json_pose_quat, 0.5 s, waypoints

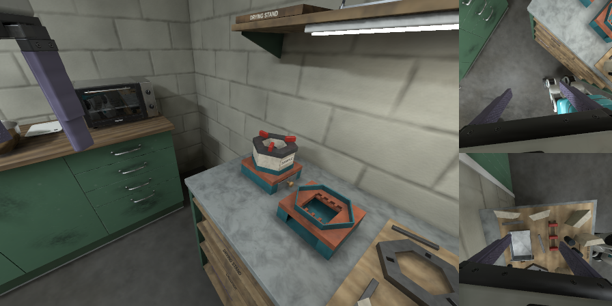R 201 -665 1053, 0 0 -100, -49 87 0, 128. L 348 310 1255, 0 0 -100, 0 -100 0, 128. Base. Head 7 32. Camera 159 11 1366, 85 10 -52, 12 -99 0
{"right": {"position": [0.201, -0.665, 1.053], "rotation": [0.001, -0.254, 0.967, 0.000], "gripper": 0.128}, "left": {"position": [0.348, 0.310, 1.255], "rotation": [0.000, -1.000, 0.000, 0.000], "gripper": 0.128}, "base": [0.000, 0.000, 0.000], "head": [0.123, 0.551]}

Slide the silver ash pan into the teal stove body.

{"right": {"position": [0.203, -0.664, 1.053], "rotation": [0.000, -0.254, 0.967, 0.000]}, "left": {"position": [0.347, 0.311, 1.255]}, "base": [0.000, 0.000, 0.213]}
